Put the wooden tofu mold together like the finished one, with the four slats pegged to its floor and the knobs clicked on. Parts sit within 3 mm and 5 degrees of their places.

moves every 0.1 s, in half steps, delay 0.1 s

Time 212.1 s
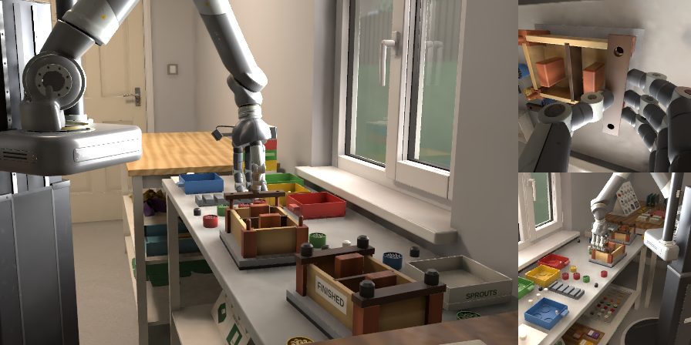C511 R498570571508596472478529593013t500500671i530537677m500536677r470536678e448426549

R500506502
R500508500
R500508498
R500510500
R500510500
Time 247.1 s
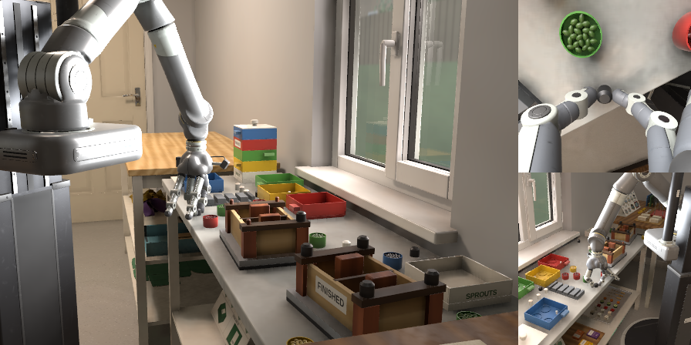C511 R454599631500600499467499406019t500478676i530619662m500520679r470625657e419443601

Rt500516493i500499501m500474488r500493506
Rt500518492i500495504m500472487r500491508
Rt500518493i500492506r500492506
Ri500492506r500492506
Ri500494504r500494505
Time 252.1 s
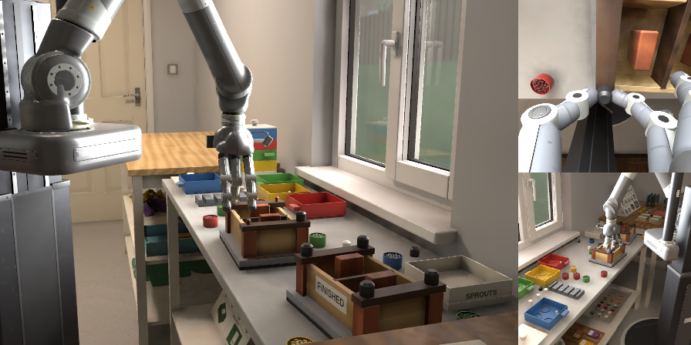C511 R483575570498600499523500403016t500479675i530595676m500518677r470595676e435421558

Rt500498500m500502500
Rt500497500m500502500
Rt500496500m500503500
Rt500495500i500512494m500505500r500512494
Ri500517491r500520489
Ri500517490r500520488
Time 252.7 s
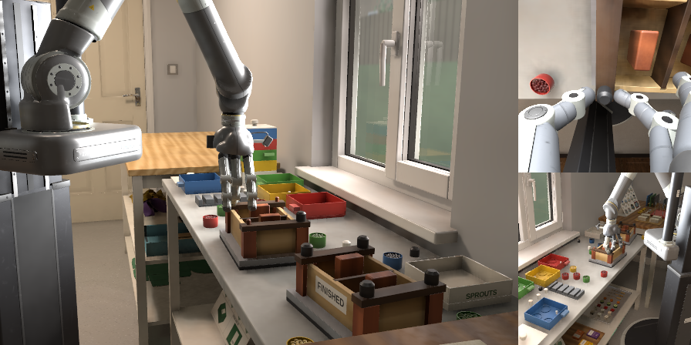C511 R483575570498600499523500403027t500474675i530601673m500524678r470601673e435421559

Ri500516489r500516489
Ri500514490r500511491
R500492500500500498500i500510492r500508494
R498484498500500494500
R496478498i500502498
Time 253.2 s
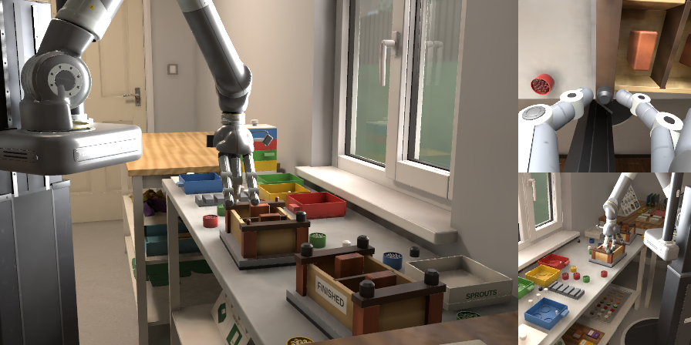C511 R483574570499600499523499403030t500472675i530622659m500526678r470623658e435421558

R498474500t500499501i500504497r500501499
R502482500
Ri500502498
hold
hold
Rt500506500m500495500
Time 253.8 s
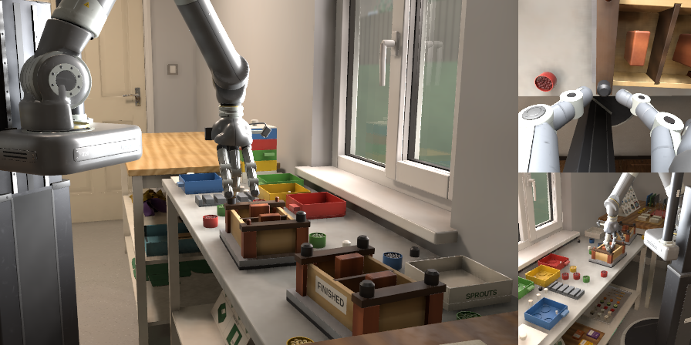C511 R483570570500600499523499403031t500471676i530625657m500526678r470625657e430418557

hold
Rt500506500m500495500
Rt500506500m500495500
Rt500506500m500495500
Rt500506500m500495500
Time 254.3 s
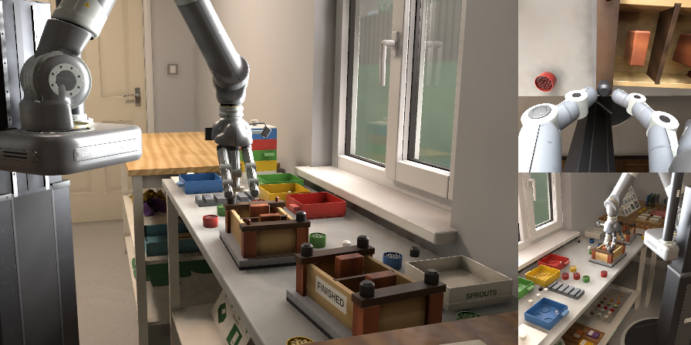C511 R483570570500600499523499403017t500479676i530625657m500519678r470625657e430418557

Rt500506500m500495500
Rt500506500m500495500
Rt500506500m500495500
Rt500506500m500495500
Rt500505500m500495500
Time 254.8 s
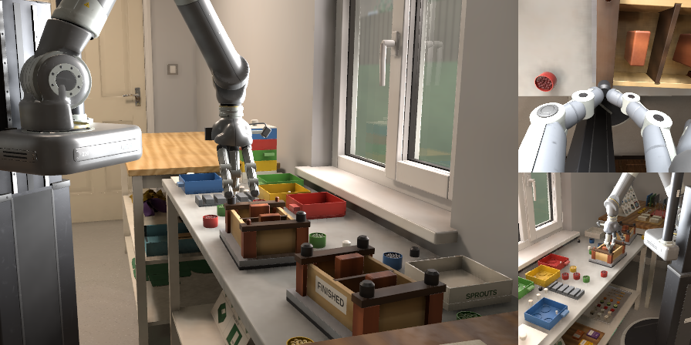C511 R483570570500600499523499403001t500487676i530625657m500512678r470625657e430418557

Rt500502499m500497499
R498502500t500505498i500497502m500492497r500497503
R498506500t500506497i500496504m500491496r500495504
R500510500i500495504m500492497
R500516500
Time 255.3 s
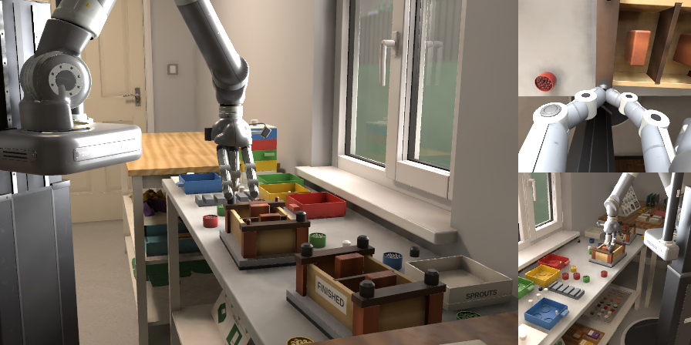C511 R483570570501600499523499403000t500490676i530622659m500510678r470621660e430418557

R498522500i500499501r500498502
R498530498
R498534498
R498540498
R498544498
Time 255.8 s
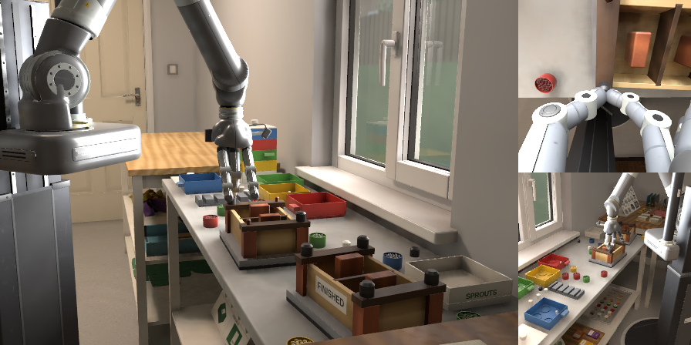C511 R483571570501600500523499403000t500491674i530620661m500511677r470619662e431419557

R496544498
R496540498
R496532498
R496526498
hold
hold
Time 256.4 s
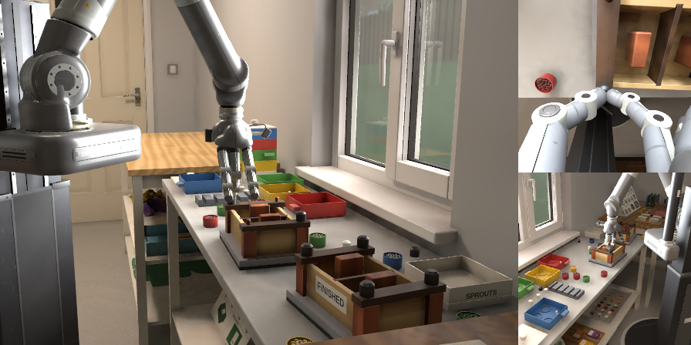C511 R483571570501600500523499403000t500491674i530621661m500511677r470618663e431419557

R498512498r500501499
R498498498t500501500i500501499m500494499r500502498
R498486500t500493501i500502498m500503500r500504496
R498476500t500487501i500504496m500511500r500506495
R500482500t500487501m500512501
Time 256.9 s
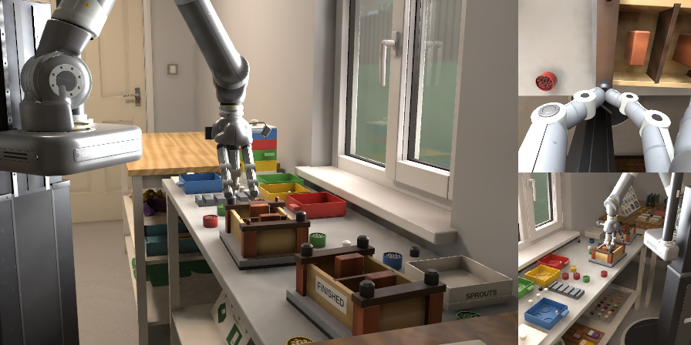C511 R483569570500600499523499403000t500487675i530620661m500511677r470621660e430418556

hold
R500500500t500495500m500504500
hold
Rt500494500i500507494m500505500r500501499
Rt500495500
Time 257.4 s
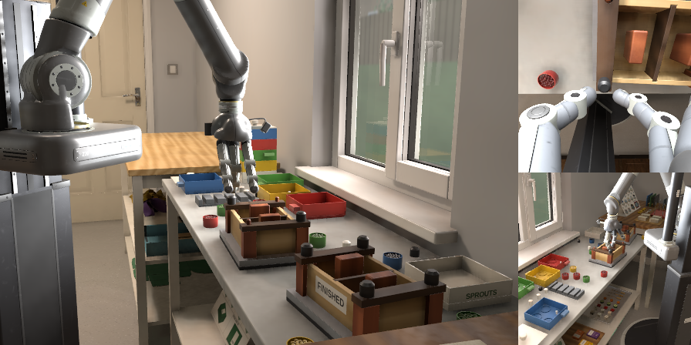C511 R483567570500600499523499403023t500476676i530621661m500522678r470625657e428417555

Ri500505495
hold
hold
Ri500504496
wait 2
Ri500504496
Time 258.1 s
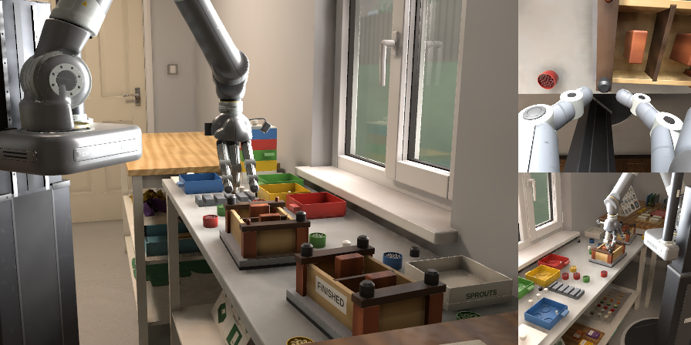C511 R483567570500600499523499403031t500471676i530623658m500526678r470625657e428417555

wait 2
R502480498
R506460494500498500500
R520456484500488502500
R532464472500474504500
R528484466496452506500
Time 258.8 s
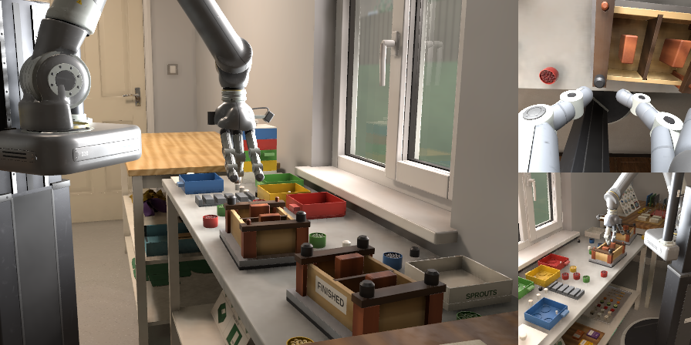C511 R486559567500600499530499404031t500471676i530623658m500526678r470625657e425415552

R520500462494432508500
R530510454494424510500
R546516442492422508500
R560520434492422506500
R566518432490422506500
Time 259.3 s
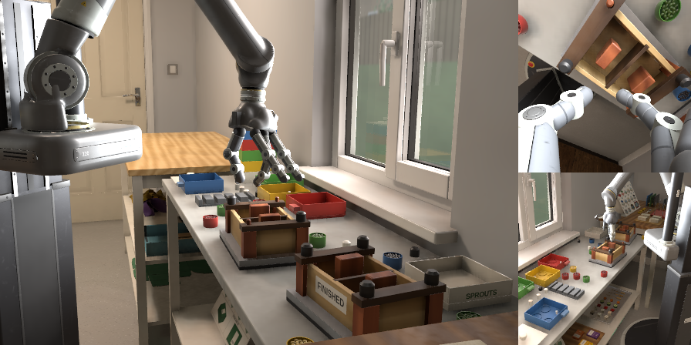C511 R496561554495600491582499443032t500471676i530623658m500526678r470625657e433417549

R574518432488422504500
R582518434488422502500
R588516436488424500500
R596514442490424498500
R602514451490422494500
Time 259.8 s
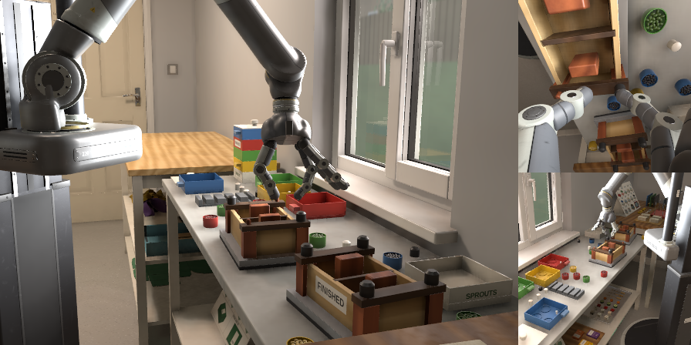C511 R518565536503598480599500514032t500471676i530623658m500526678r470625657e447425544

R606516459490422492500
R610514469490422492500
R614512477492422492500
R614512487494422490500
R612512497494422486500
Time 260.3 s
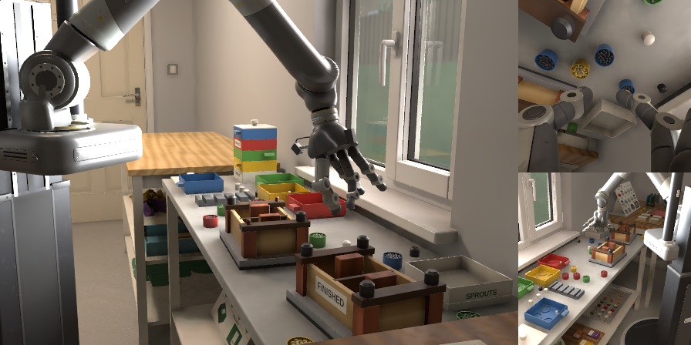C511 R549569526522596481564500577032t500471676i530623658m500526678r470625657e460434535

R606512509496422486500
R598510521498422486500
R584508532500422486500
R568508544502422486500
R548508552504424486500
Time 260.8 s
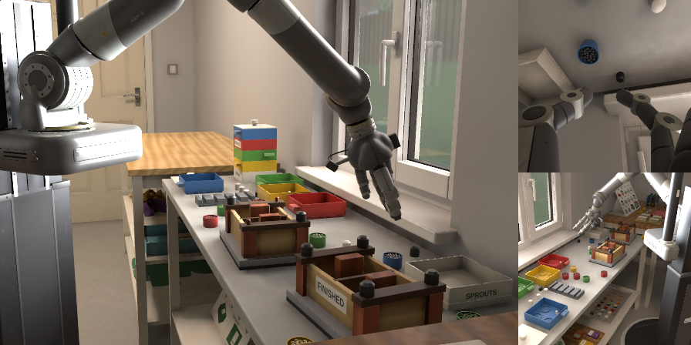C511 R575573531539592502495500600032t500471676i530623658m500526678r470625657e470448516

R534512552506432488500
R532538524504458492500
R536566496
R526568492
R510550496
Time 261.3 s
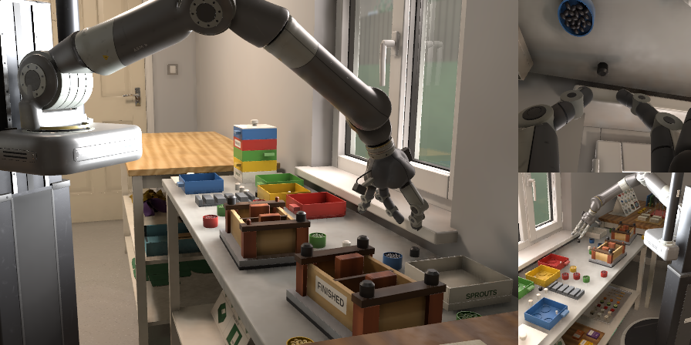C511 R586583538540589520456500590032t500471676i530623658m500526678r470625657e477467500

R498522500
hold
R500500502
hold
R500502502r500504496
R502516504
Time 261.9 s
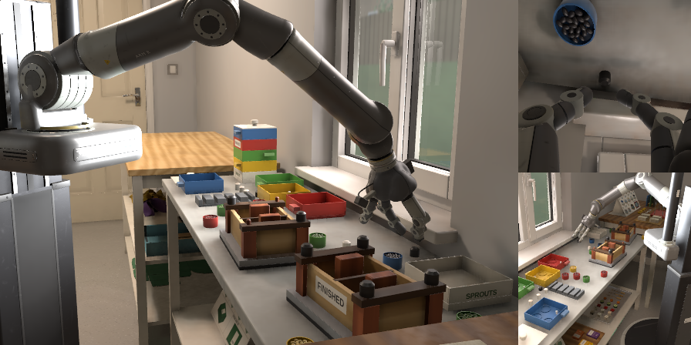C511 R586588537541589520456499590032t500471676i530623658m500526678r470625657e479472500

R508530506
R514540510
R518540510
R514534506
R510524504
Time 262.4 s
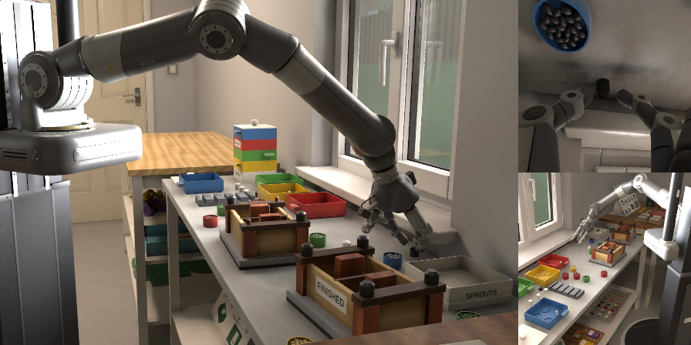C511 R589596539540589520456499590032t500471676i530623658m500526678r470626655e482479502

R506512502
hold
Rt500499500
hold
Rm500494500
Rt500507500m500489496
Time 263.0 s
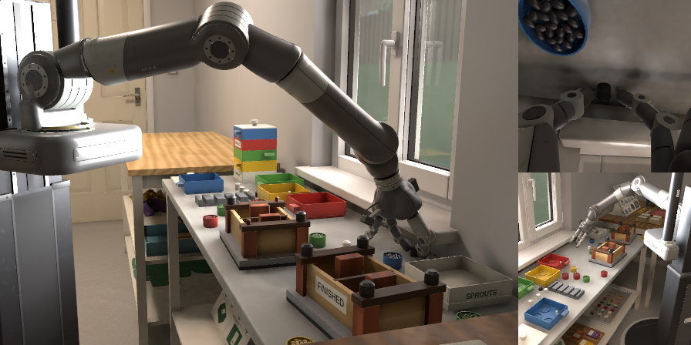C511 R590599540541589520456500590031t500472676i530623658m500526678r470627655e483483503

Rt500514498m500489497
Rm500489496
Rm500490497
Rt500507498m500489496
hold
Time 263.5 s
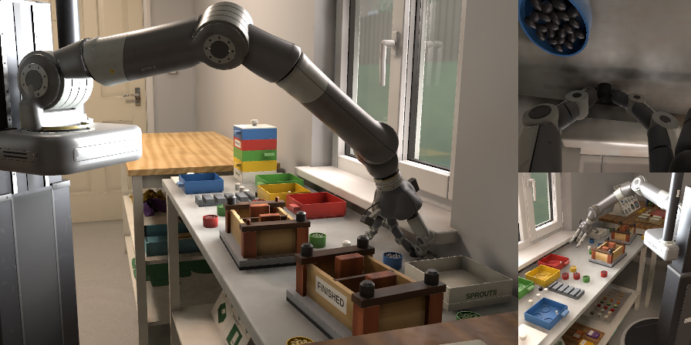C511 R590599540541589520456500590017t500478676i530623658m500519676r470627655e483483503

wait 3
R494490498
R488476496
R486464492
R484460492
R486448494
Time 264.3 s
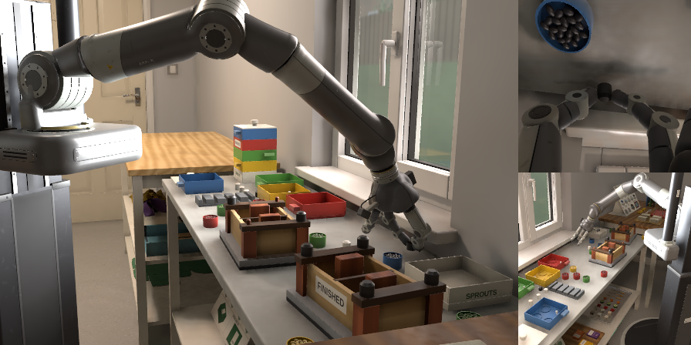C511 R588593539541589520456500590017t500478676i530623658m500519676r470627655e481478501

R482434498
R460432516502502500500
R434442534502504502500
R416458544500506502500
R410470550498508500500
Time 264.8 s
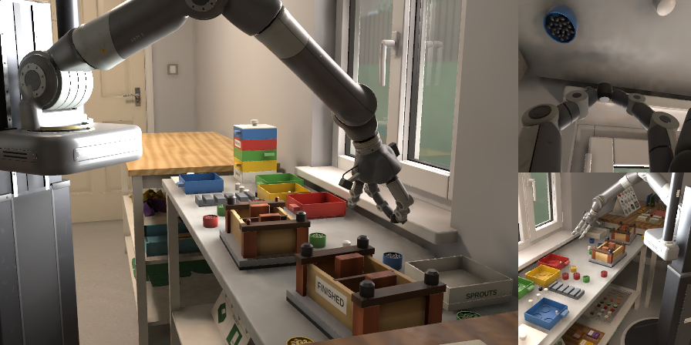C511 R579579541541589520458499591017t500478676i530623658m500519676r470627655e474460501

R408476552500508500500
R408474550500508502500
R406474548500508502500
R406474550500506502500
R406476552498506502500
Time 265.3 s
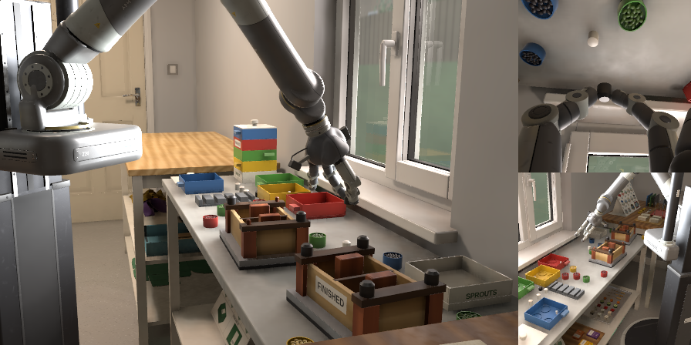C511 R551570556543589517466499594017t500478676i530623658m500519676r470627655e462437518

R408476550498508502500
R412476548500508502500
R418478544500506502500
R426482538500506500500
R434486534498506500500
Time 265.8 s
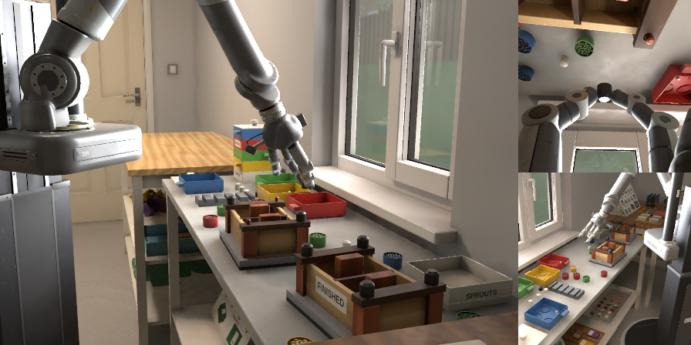C511 R527564569544589514472499596017t500478676i530623658m500519676r470627655e445422539

R440488532498506502500
R448504526500506502500
R456530522
R470542518
R486538510498500500500
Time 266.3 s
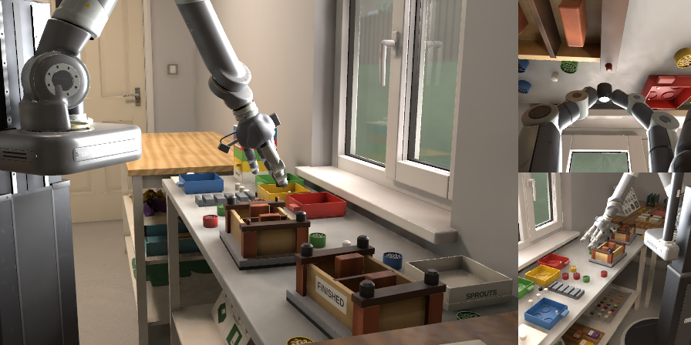C511 R512566576544589512476499597017t500478676i530623658m500519676r470627655e433419554

R496526502
R500512500
hold
hold
hold
R500502500500500502500
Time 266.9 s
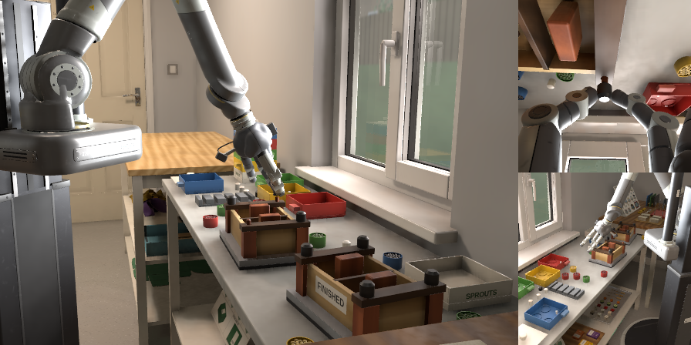C511 R511571577544589511476499597017t500478676i530623658m500519676r470627655e434422562

R502502500502500504500
R502504498502498504500
R500506498
R498508500500500502500
R500510500
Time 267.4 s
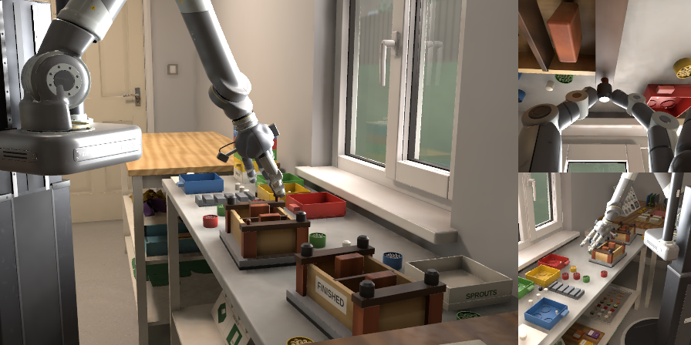C511 R511572577542590512475498597017t500478676i530623658m500519676r470627655e437422558

R500510498
R500508500
R500508500
R500510500
hold
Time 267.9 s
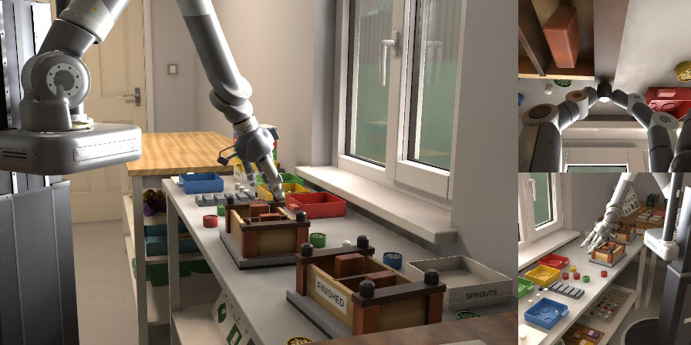C511 R511574577541590512476498597017t500478676i530623658m500519676r470627655e439424560

R498504500
R500504500
hold
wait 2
Rt500490500m500505499
hold
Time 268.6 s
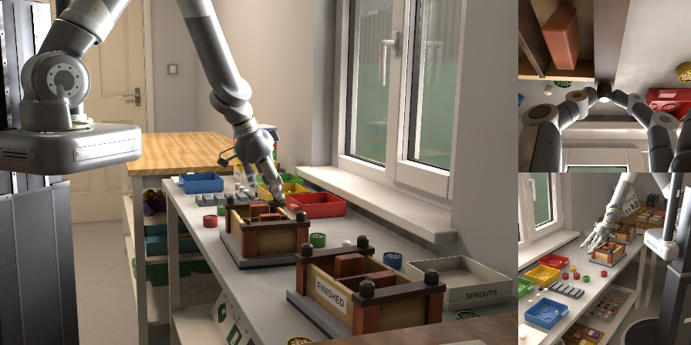C511 R511575577542590512476498597017t500478676i530623658m500519676r470627655e439424561

Rt500490499m500505499
Rt500496500m500507501
Rt500501500m500505502
Rm500502502
Rm500500502
